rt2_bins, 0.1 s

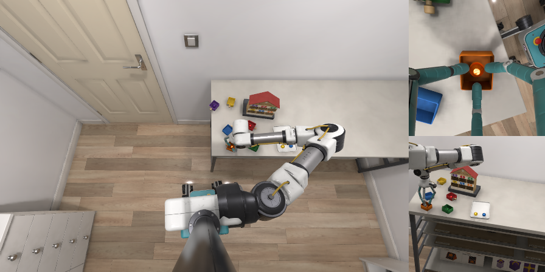R 373 -226 39, 0 0 -100, -51 86 0, 28, tips 0 -20 200, 18 10 199, -17 10 200. Base. Camera 31 -15 1152, 36 -3 -93, -9 -100 0

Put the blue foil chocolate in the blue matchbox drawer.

0 128 128 131 128 128 128 214 128 127 128 129 129 128 127 128 128 128 128 128
